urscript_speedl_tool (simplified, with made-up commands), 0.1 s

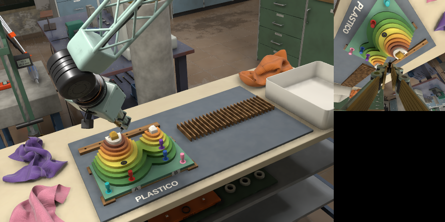R -190 556 871, 14 78 61, -89 -17 42, 12. Camera 751, -5 52 85, 100 9 0

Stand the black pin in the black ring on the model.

speedl(in_tool([0.077, -0.025, -0.021, -0.23, -0.54, -0.39]), a=5)
rq_move(255)
